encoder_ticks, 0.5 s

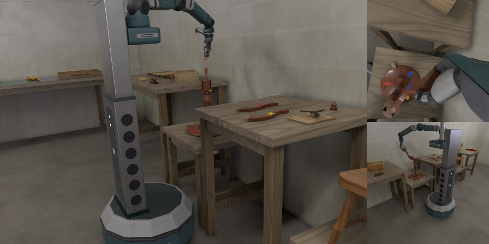R joints -26 76 38 70 -29, 621 272 1057, -40 -52 -76, 42 63 -65, 17, tips 18 23 125, 16 65 126, 7 45 62. Torso joints 868. Base. Camera -468 -1550 1154, 42 87 -26, 89 -45 -6
1751,2911,2481,2847,1722,17,18,23,125,16,65,126,7,45,62,868,0,0,2048

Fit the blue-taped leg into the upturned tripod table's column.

1753,2929,2466,2844,1720,16,18,23,124,16,63,125,7,45,62,868,0,0,2048
